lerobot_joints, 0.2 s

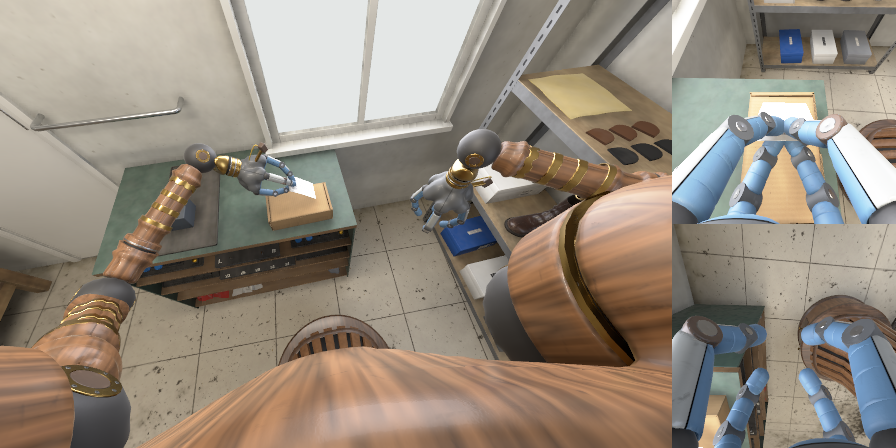R joints 92 82 -104 139 74 -87 -87, 413 -402 203, 0 0 -100, -72 70 0, 60, tips 0 -40 179, 39 0 179, 0 40 179, -40 0 179. L joints 52 47 -80 99 90 -70 80, 665 27 190, 0 -80 -60, -70 -43 57, 2, tips 0 12 179, 12 1 179, 1 -10 179, -10 1 179. Torso joints 373. Base. Camera 100 -17 841, 48 -11 -87, -22 -98 0
{"right_j1.pos": 91.7, "right_j2.pos": 82.0, "right_j3.pos": -103.8, "right_j4.pos": 139.1, "right_j5.pos": 74.0, "right_j6.pos": -87.1, "right_j7.pos": -87.0, "right_grip.pos": 31, "right_thumb_x.pos": 0.0, "right_thumb_y.pos": -40.0, "right_thumb_z.pos": 178.8, "right_index_x.pos": 39.4, "right_index_y.pos": 0.4, "right_index_z.pos": 179.2, "right_middle_x.pos": 0.0, "right_middle_y.pos": 40.0, "right_middle_z.pos": 178.6, "right_ring_x.pos": -40.1, "right_ring_y.pos": 0.1, "right_ring_z.pos": 179.3, "left_j1.pos": 51.8, "left_j2.pos": 47.4, "left_j3.pos": -79.8, "left_j4.pos": 98.6, "left_j5.pos": 90.3, "left_j6.pos": -70.0, "left_j7.pos": 80.5, "left_grip.pos": 1, "left_thumb_x.pos": 0.0, "left_thumb_y.pos": 11.7, "left_thumb_z.pos": 178.7, "left_index_x.pos": 11.6, "left_index_y.pos": 0.5, "left_index_z.pos": 178.7, "left_middle_x.pos": 0.6, "left_middle_y.pos": -9.9, "left_middle_z.pos": 179.4, "left_ring_x.pos": -10.1, "left_ring_y.pos": 0.6, "left_ring_z.pos": 179.1, "t1.pos": 373.4, "forward.pos": 0.0, "left.pos": 0.0, "turn_left.pos": 0.0}

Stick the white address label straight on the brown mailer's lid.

{"right_j1.pos": 91.7, "right_j2.pos": 82.0, "right_j3.pos": -103.7, "right_j4.pos": 139.2, "right_j5.pos": 74.1, "right_j6.pos": -87.1, "right_j7.pos": -87.0, "right_grip.pos": 31, "right_thumb_x.pos": 0.0, "right_thumb_y.pos": -39.6, "right_thumb_z.pos": 179.1, "right_index_x.pos": 39.2, "right_index_y.pos": 0.7, "right_index_z.pos": 178.8, "right_middle_x.pos": 0.3, "right_middle_y.pos": 39.6, "right_middle_z.pos": 178.7, "right_ring_x.pos": -40.0, "right_ring_y.pos": 0.0, "right_ring_z.pos": 179.4, "left_j1.pos": 51.9, "left_j2.pos": 44.6, "left_j3.pos": -80.4, "left_j4.pos": 96.3, "left_j5.pos": 90.5, "left_j6.pos": -68.3, "left_j7.pos": 76.9, "left_grip.pos": 0, "left_thumb_x.pos": 0.0, "left_thumb_y.pos": 1.1, "left_thumb_z.pos": 172.5, "left_index_x.pos": -1.5, "left_index_y.pos": -0.5, "left_index_z.pos": 170.8, "left_middle_x.pos": -1.3, "left_middle_y.pos": 8.0, "left_middle_z.pos": 168.5, "left_ring_x.pos": 6.3, "left_ring_y.pos": 0.3, "left_ring_z.pos": 168.9, "t1.pos": 373.4, "forward.pos": 0.0, "left.pos": 0.0, "turn_left.pos": 0.0}
